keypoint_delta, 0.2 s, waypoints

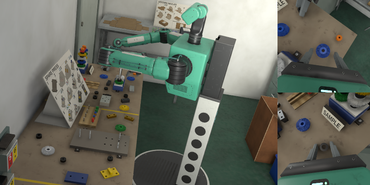R -105 955 2175, -32 82 -49, -84 0 55, 42. L 99 927 2063, -25 82 52, 90 0 44, 73. Base. Camera 1771, 7 46 89, 99 -15 0

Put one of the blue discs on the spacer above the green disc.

R500500500500501501500501501 L491520510505501499503501503 B500500500
